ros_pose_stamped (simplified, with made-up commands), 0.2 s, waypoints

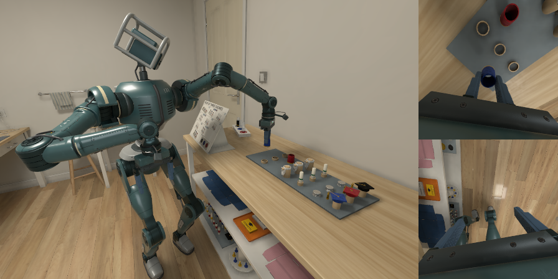R 379 -173 108, 0 0 -100, 0 -100 0, 110. L 443 466 106, 1 -1 -100, 27 -96 1, 31. Base. Camera 953 -422 484, -70 63 -34, 68 73 -5
right_pose: {position: {x: 0.3786, y: -0.1732, z: 0.1079}, orientation: {x: -1.000, y: 0.000, z: 0.000, w: 0.000}}
right_gripper: {position: 0.1100}
left_pose: {position: {x: 0.4432, y: 0.4657, z: 0.1063}, orientation: {x: 0.991, y: 0.136, z: 0.005, w: 0.003}}
left_gripper: {position: 0.0305}
base: {forward: 0.0000, left: 0.0000, turn_left: 0.000}

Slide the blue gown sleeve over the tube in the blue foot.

right_pose: {position: {x: 0.3787, y: -0.1732, z: 0.1080}, orientation: {x: -1.000, y: 0.000, z: 0.000, w: 0.000}}
left_pose: {position: {x: 0.3900, y: 0.5030, z: 0.1173}, orientation: {x: 0.991, y: 0.135, z: 0.002, w: 0.002}}
left_gripper: {position: 0.0304}
base: {forward: -0.0001, left: 0.0000, turn_left: 0.000}
